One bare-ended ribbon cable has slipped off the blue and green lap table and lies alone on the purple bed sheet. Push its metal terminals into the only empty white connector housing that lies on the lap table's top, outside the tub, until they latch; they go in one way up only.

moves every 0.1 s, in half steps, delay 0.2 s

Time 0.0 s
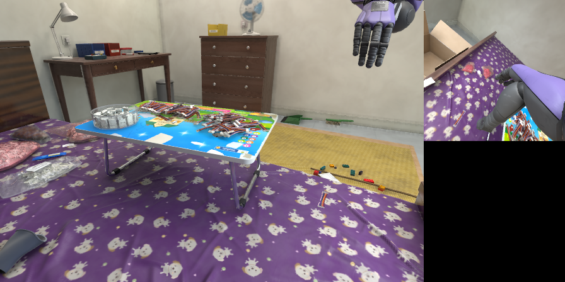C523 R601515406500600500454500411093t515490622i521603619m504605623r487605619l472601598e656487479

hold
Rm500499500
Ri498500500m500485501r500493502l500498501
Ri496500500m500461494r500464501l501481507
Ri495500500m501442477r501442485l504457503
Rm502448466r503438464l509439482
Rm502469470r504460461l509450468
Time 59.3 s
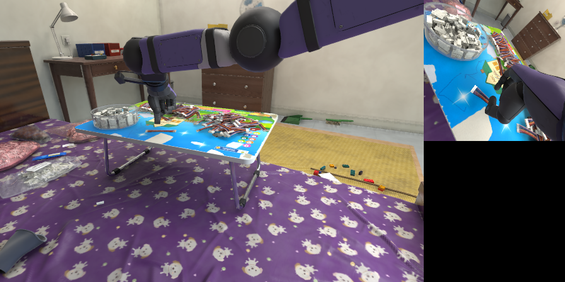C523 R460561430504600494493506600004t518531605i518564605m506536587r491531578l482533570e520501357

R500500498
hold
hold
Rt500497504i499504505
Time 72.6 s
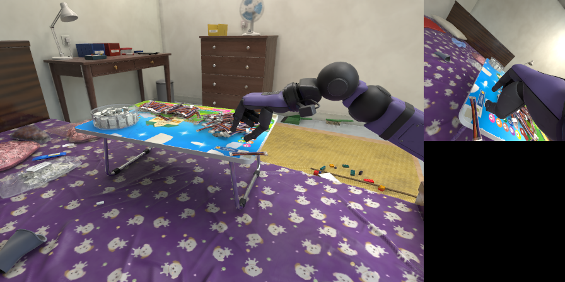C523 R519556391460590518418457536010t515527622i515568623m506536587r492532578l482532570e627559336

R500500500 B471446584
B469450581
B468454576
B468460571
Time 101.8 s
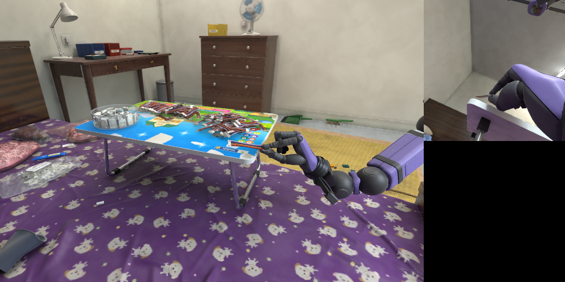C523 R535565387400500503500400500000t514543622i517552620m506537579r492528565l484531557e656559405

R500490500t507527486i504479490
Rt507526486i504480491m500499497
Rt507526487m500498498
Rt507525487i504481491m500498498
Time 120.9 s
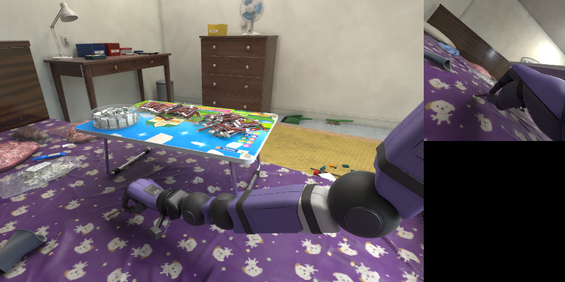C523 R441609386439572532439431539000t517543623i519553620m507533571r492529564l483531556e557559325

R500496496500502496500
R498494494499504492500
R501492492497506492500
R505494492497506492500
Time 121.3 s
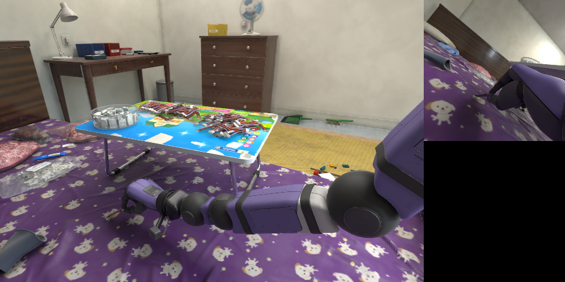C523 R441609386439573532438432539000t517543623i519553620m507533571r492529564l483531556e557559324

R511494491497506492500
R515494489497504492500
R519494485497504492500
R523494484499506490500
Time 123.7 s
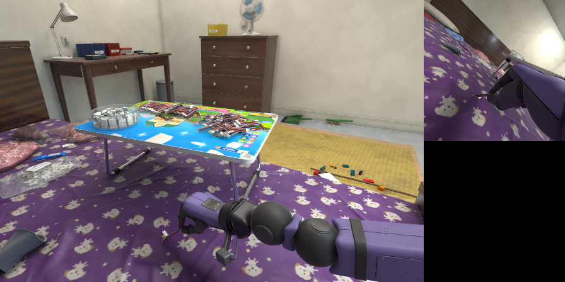C523 R485605363457584533432446550000t517543623i519553620m507533571r492529564l483531556e602566301

R548500476
R548502478
R546500477
R542500481
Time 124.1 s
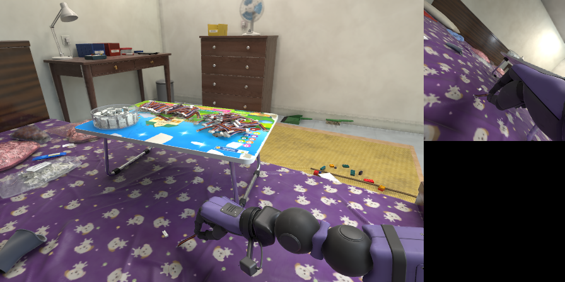C523 R495605358457584533432446550000t517543623i519553620m507533571r492529564l483531556e612564298

R535500483
R529500486
R523502488
R519500491
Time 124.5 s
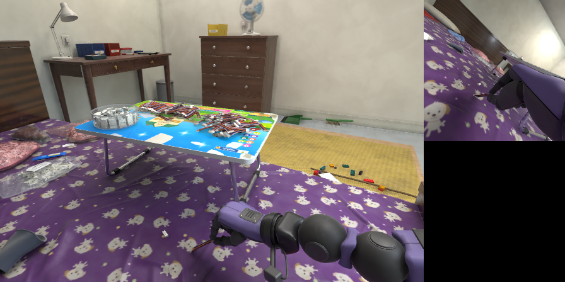C523 R504605354457584533432446550000t517543623i519553620m507533571r492529564l483531556e621561296

R515500493
R510500497
hold
hold
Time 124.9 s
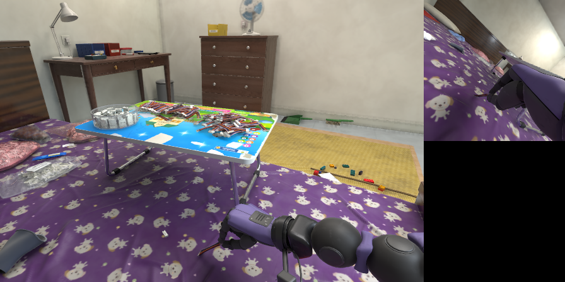C523 R508605352457584533432446550000t517543623i519553620m507533571r492529564l483531556e625560296

hold
R489494507500498500500
R475486518500496500500
R449482534
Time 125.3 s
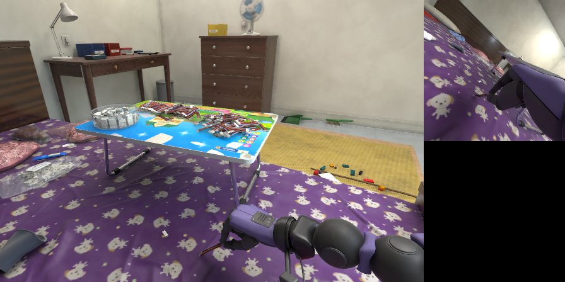C523 R508606352457584533432446550000t517543623i519553620m507533571r492529564l483531556e626560295

R428482547
R415486556
R413490558
R420498554
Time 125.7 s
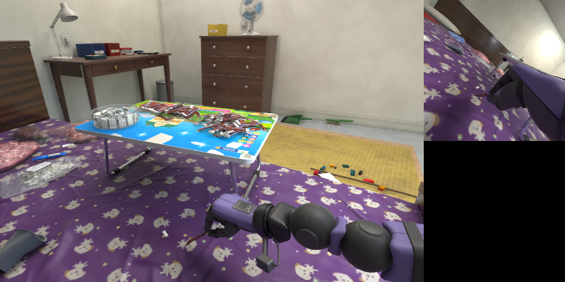C523 R497602359456584532432446549000t517543623i519553620m507533571r492529564l483531556e616563295

R430504547
R449512534
R470516522
R489518509500498500500
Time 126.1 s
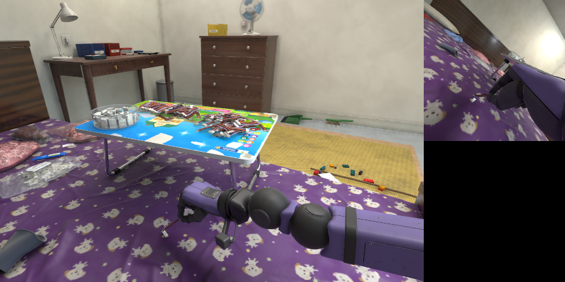C523 R481602370456584532432446549000t517543623i519553620m507533571r492529564l483531556e598567302

R500514502500496500500
R504508500
R506502498
R510500497
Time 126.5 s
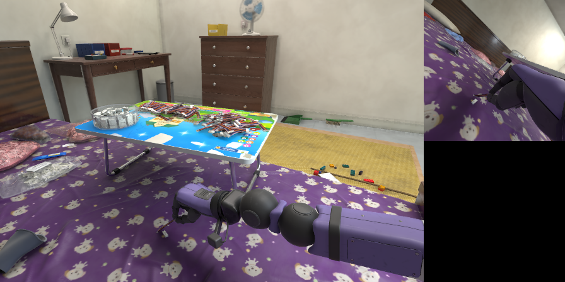C523 R479605372456584531431446548000t517543623i519553620m507533571r492529564l483531556e594567304

R514500495
R517502493
R517502493
R517500493
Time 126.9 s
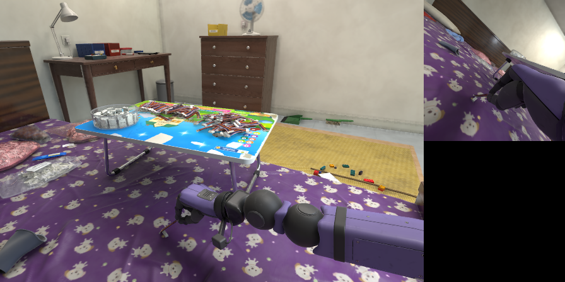C523 R481606371456584531431446548000t517543623i519553620m507533571r492529564l483531556e595567303

R517498493
R517500487500506500500
R517502483500514500500
R516500477500524500500
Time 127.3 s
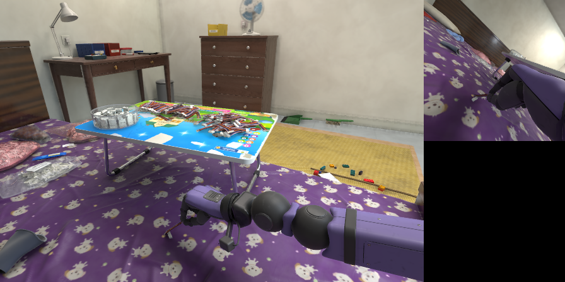C523 R485606370456584531431446548000t517543623i519553620m507533571r492529564l483531556e598567301

R516500473500528500500
R516500469500530500500
R518500469500528500500
R522500472500518500500
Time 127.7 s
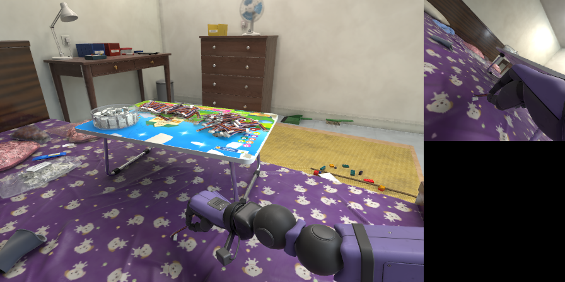C523 R488606365461584538440446558000t517543623i519553620m507533571r492529564l483531556e602566302

R526500476
R530502480500502498500
R527502482
R523500482
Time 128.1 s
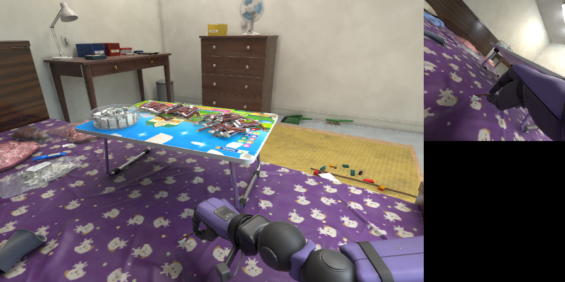C523 R493606360465584542446445564000t517543623i519553620m507533571r492529564l483531556e603566305

R524500480
R525500482
R523500486
R517500487
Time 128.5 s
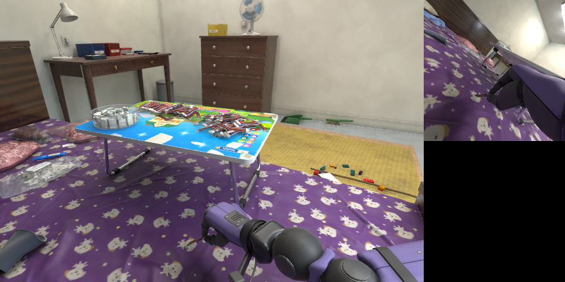C523 R499606356466584542446446564000t517543623i519553620m507533571r492529564l483531556e608566306

R515500489
R511500491
R506500494
hold
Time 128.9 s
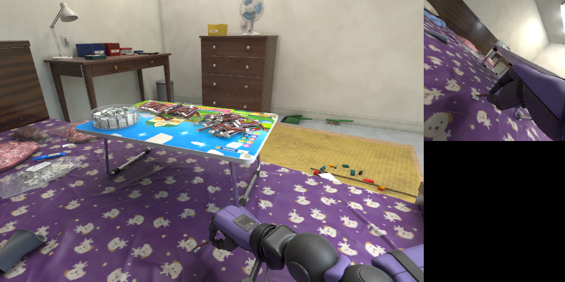C523 R502606353466584542446446564000t517543623i519553620m507533571r492529564l483531556e612565308

R500500500
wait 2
R498496500
R498492500
R502488500500494502500
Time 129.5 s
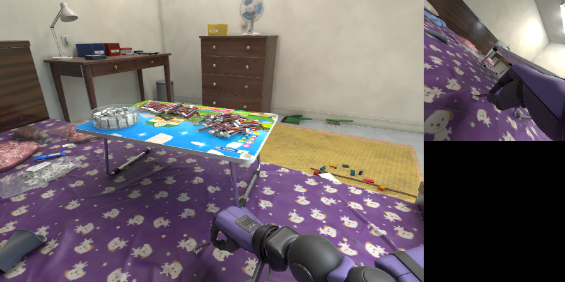C523 R503606353466584542446446564000t517543623i519553620m507533571r492529564l483531556e612565309

R510488503502488504500
R524494504506480506500
R530500500507474511500
R533508492507472515500
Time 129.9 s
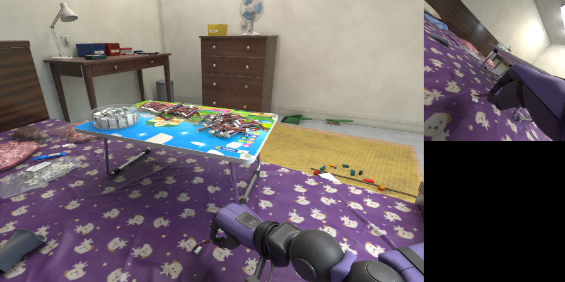C523 R503604353463583541444445562000t517543623i519553620m507533571r492529564l483531556e615564308

R533512487507474517500
R525514488505478512500
R514512497503482508500
R506510504502484506500
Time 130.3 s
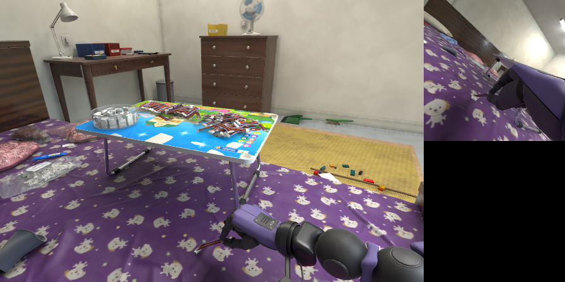C523 R509604352450578537439437549000t517543623i519553620m507533571r492529564l483531556e628559298

R504510506502484506500
R504508504502486506500
R502508502
R500508500
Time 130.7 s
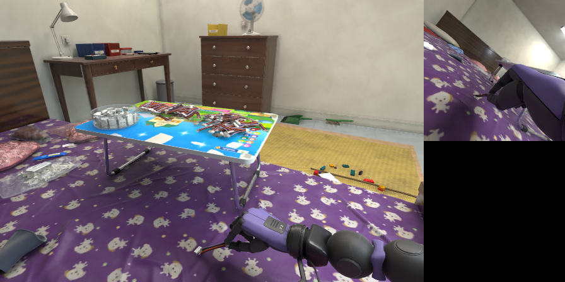C523 R511607352442575533437433540000t517543623i519553620m507533571r492529564l483531556e621558280

hold
hold
hold
hold
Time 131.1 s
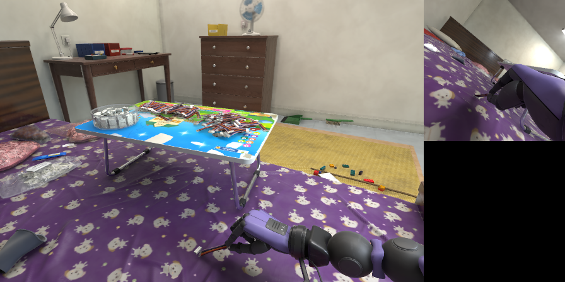C523 R511608352440573531437432538000t517543623i519553620m507533571r492529564l483531556e616559276

R500502502
R498504504
R496504504
R496502504
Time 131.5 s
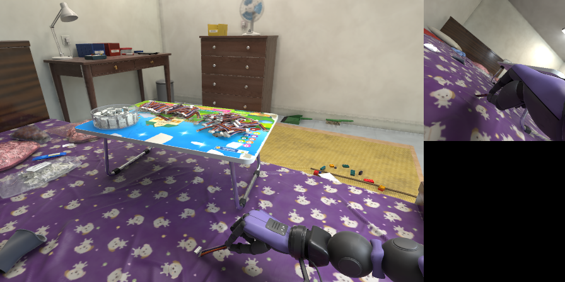C523 R511608352440573531437432538000t517543623i519553620m507533571r492529564l483531556e615559276

R496500504
R496500504
R496500504
R496500502
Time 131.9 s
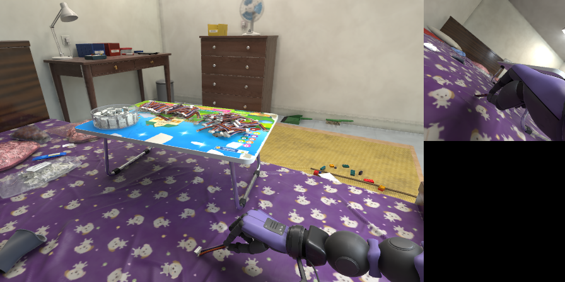C523 R510609353439573531437432538000t517543623i519553620m507533571r492529564l483531556e615559277

R496498502
R496498504
R496498504
R496498504
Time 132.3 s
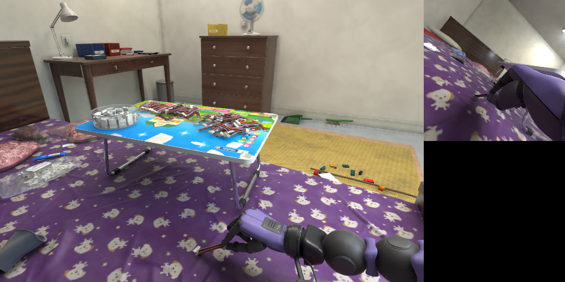C523 R509608353439573531437432538000t517543623i519553620m507533571r492529564l483531556e615560278

R496498502
R496498504
R496498504
R496498504
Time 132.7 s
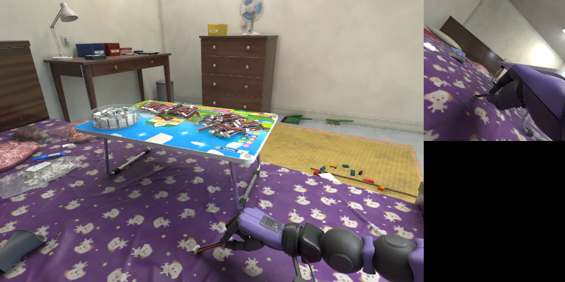C523 R509608354440573531437432538000t517543623i519553620m507533571r492529564l483531556e615560279

R496498502
R496498502
R496498504
R496498504
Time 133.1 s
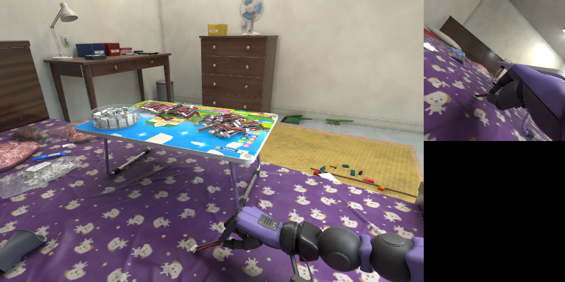C523 R508608355440574531437432538000t517543623i519553620m507533571r492529564l483531556e614560280

R496498504
R496498504
R496498504
R496498504
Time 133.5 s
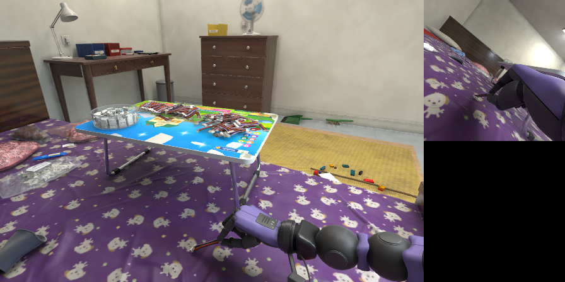C523 R507607355439573531437432538000t517543623i519553620m507533571r492529564l483531556e614561281

R496500502
R496500502
R496498502
R496498504
